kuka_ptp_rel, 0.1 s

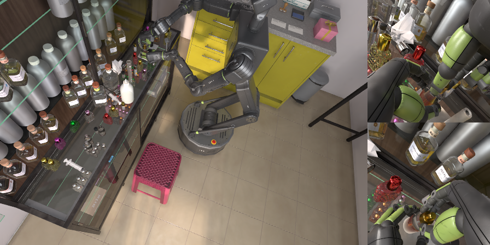R joints 84 16 -100 75 50 -68 83, 620 -53 83, 1 1 -100, 98 -20 1, 15, tips 13 31 124, 25 60 125, 6 62 125, -10 42 56, -22 42 51. L joints 30 -1 -50 75 -39 -54 142, 619 -52 46, 70 -58 -42, -63 -77 0, 28, tips 16 -25 124, 25 -66 125, 6 -68 125, -10 -43 56, -22 -42 50. Torso joints 439. Base. Camera 313 1059 1142, -5 -50 -86, -97 -18 16

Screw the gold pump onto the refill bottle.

R: PTP_REL {A1 -0.09, A2 -0.80, A3 0.19, A4 -0.79, A5 -0.10, A6 -1.67, A7 1.74}
R: GRIP(0.5)
R: SET_thumb({thumb_x 1.3, thumb_y 0.3, thumb_z -0.6})
L: GRIP(12.9)
